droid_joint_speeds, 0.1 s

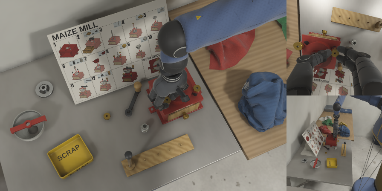R joints 102 44 -117 125 -70 -3 77, 601 -221 143, -1 1 -100, -1 100 1, 14, tips 0 -20 176, 15 17 177, -15 17 176. Torso joints 771. Base. Camera 249 67 1213, 35 -19 -92, -50 -86 -1

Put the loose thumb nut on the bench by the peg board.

[0.09, -0.03, -0.07, -0.01, 0.04, 0.09, -1.81, 1.00, 0.000, 0.012, -0.004, 0.000, 0.000, 0.000, 0.000, 0.000, 0.000, -0.022, 0.000, 0.000, 0.00]
